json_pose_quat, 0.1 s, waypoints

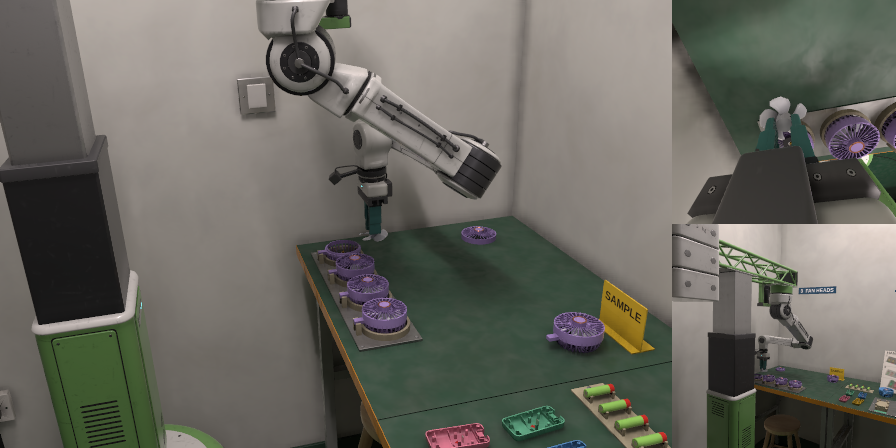R 531 277 79, 0 0 -100, -1 -100 0, 21. Base. Camera 129 -1095 672, 20 90 -38, 97 -24 -4
{"arm": {"position": [0.531, 0.277, 0.079], "rotation": [0.001, -1.000, 0.006, -0.001], "gripper": 0.021}, "base": [0.000, 0.000, 0.000]}

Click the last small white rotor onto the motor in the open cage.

{"arm": {"position": [0.471, 0.276, 0.077], "rotation": [0.001, -1.000, 0.007, 0.001], "gripper": 0.010}}
